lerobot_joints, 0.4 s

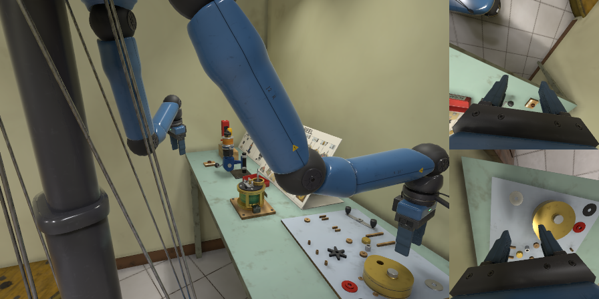R joints 23 23 71 0 -94 -110, 534 -409 93, 0 1 -100, -100 6 0, 58. L joints 43 7 105 0 -104 -45, 390 504 163, 11 10 -99, 2 99 10, 64. Torso joints 787. Base. Camera -166 -581 527, 58 76 -30, 79 -61 -3
{"right_j1.pos": 23.3, "right_j2.pos": 22.9, "right_j3.pos": 71.1, "right_j4.pos": 0.4, "right_j5.pos": -94.3, "right_j6.pos": -109.8, "right_grip.pos": 62, "left_j1.pos": 43.0, "left_j2.pos": 7.4, "left_j3.pos": 105.2, "left_j4.pos": 0.0, "left_j5.pos": -104.3, "left_j6.pos": -44.6, "left_grip.pos": 68, "t1.pos": 787.2, "forward.pos": 0.0, "left.pos": 0.0, "turn_left.pos": 0.0}

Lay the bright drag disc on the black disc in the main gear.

{"right_j1.pos": 28.6, "right_j2.pos": 28.9, "right_j3.pos": 57.8, "right_j4.pos": -0.2, "right_j5.pos": -86.6, "right_j6.pos": -109.5, "right_grip.pos": 62, "left_j1.pos": 43.0, "left_j2.pos": 7.4, "left_j3.pos": 105.1, "left_j4.pos": 0.0, "left_j5.pos": -104.2, "left_j6.pos": -44.6, "left_grip.pos": 68, "t1.pos": 787.2, "forward.pos": 0.0, "left.pos": 0.0, "turn_left.pos": 0.0}
